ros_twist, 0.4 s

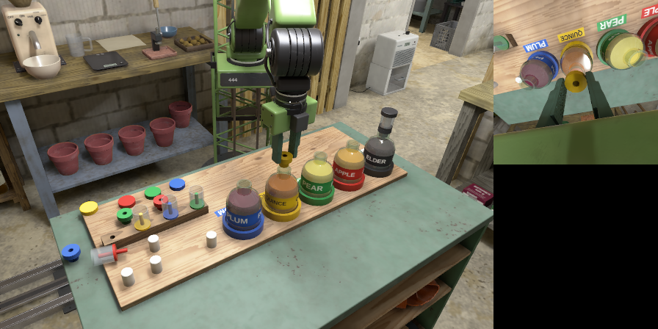R 947 11 162, 0 -1 -100, -47 88 0, 34. Base. Camera 1640 -140 638, -81 8 -58, 8 100 2

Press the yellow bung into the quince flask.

twist: {linear: {x: 0.001, y: 0.002, z: -0.003}, angular: {x: 0.00, y: 0.00, z: 0.00}}
gripper: {position: 0.000}
cmd_vel: {linear: {x: 0.000, y: 0.000}, angular: {z: 0.000}}
